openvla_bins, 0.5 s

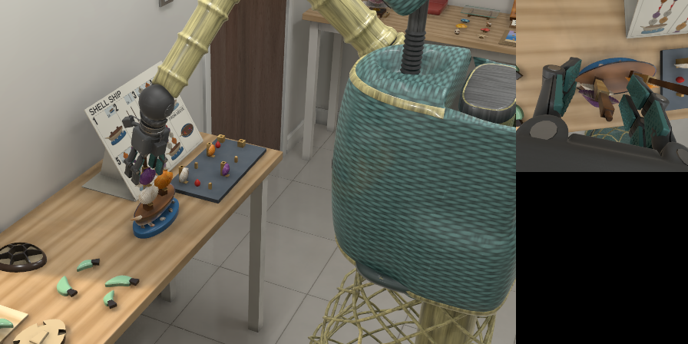R -301 -5 1886, -24 71 66, 72 -33 61, 64. Base. Camera 1134, 2 -86 -50

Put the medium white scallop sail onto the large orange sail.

144 62 93 129 111 119 146 128 128 128
